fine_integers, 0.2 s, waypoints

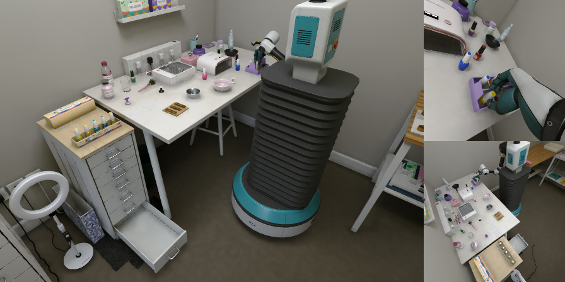R 421 -348 819, 8 -5 -100, 76 -64 9, 24, tips 15 28 124, 24 66 125, 7 66 125, -10 41 63, -22 40 57. Base. Camera -351 1149 1456, 48 -62 -62, -79 -61 1
42126,-34800,81852,27749,12905,815,2368,1508,2765,12440,2391,6631,12519,664,6633,12501,-996,4077,6338,-2200,4005,5724,0,0,0

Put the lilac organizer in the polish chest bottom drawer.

42161,-34894,84400,27594,13275,832,2348,1498,2784,12439,2392,6612,12515,679,6660,12496,-996,4077,6538,-2183,4018,5737,-12,-10,-6
